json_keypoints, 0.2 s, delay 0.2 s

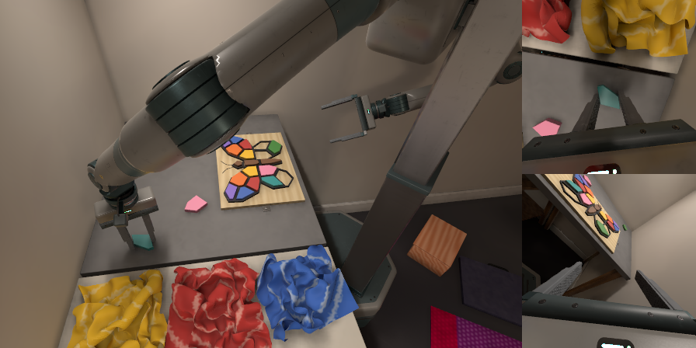R 233 -85 57, 74 54 -41, 65 -39 66, 128. L 373 690 7, 0 0 -100, 40 91 0, 44. Base. Camera -126 853 691, 42 -59 -69, -78 -62 5
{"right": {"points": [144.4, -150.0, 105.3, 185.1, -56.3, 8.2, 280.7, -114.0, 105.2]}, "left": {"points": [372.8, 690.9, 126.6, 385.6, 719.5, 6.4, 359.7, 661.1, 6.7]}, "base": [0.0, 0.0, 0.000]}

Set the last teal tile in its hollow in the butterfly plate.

{"right": {"points": [144.5, -149.8, 105.3, 185.2, -56.1, 8.1, 280.8, -113.9, 105.2]}, "left": {"points": [373.1, 688.9, 147.2, 384.6, 714.0, 27.0, 361.1, 662.2, 27.4]}, "base": [-0.1, -0.1, 0.000]}
